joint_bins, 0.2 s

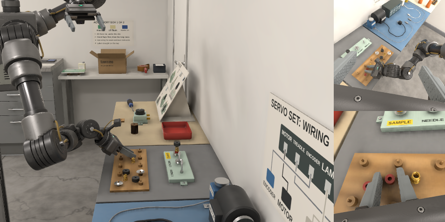R joints 8 42 -69 122 57 -54 -160, 441 -256 825, 79 1 -61, 1 -100 0, 27. L joints 113 11 -61 134 -64 -6 -32, 321 -107 1310, 16 -80 -58, -98 -20 0, 110. Torso joints 793. Camera 112 -1526 1389, 34 90 -28, 94 -35 1

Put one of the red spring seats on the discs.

129 128 128 129 127 125 129 62 128 128 128 128 128 128 128 255 128
